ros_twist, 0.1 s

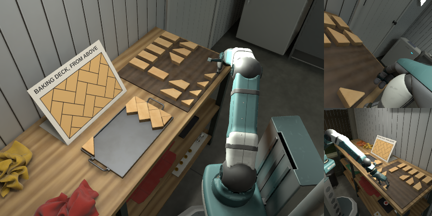R -64 -707 84, 9 -12 -99, -34 -94 8, 45, tips 15 17 125, 21 77 126, 4 77 125. Base. Camera 370 429 1114, -8 -65 -76, -100 9 3

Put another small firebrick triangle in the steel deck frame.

twist: {linear: {x: 0.069, y: -0.010, z: -0.042}, angular: {x: 0.00, y: 0.00, z: 0.18}}
gripper: {position: 0.045}
thumb: {thumb_x: 0.000, thumb_y: 0.000, thumb_z: 0.000}
index: {index_x: 0.000, index_y: 0.000, index_z: 0.000}
middle: {middle_x: 0.000, middle_y: 0.000, middle_z: 0.000}
cmd_vel: {linear: {x: 0.000, y: 0.000}, angular: {z: 0.00}}
